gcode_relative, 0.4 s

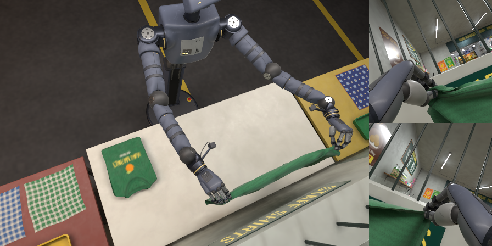R 893 -93 661, 75 44 -50, 53 6 85, 0, tips 15 41 125, 22 51 126, 4 50 124, -12 46 122, -28 49 109. L 826 490 631, 83 -25 -50, -53 -6 -85, 0, tips 16 -36 125, 22 -51 126, 2 -49 126, -13 -47 122, -27 -49 109. Base. Camera 865 -364 1584, -31 19 -93, 27 96 11

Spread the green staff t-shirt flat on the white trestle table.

T1 G91 G1 X0.1 Y-0.2 Z0.8
T2 G91 G1 X0.1 Y-0.2 Z-0.5
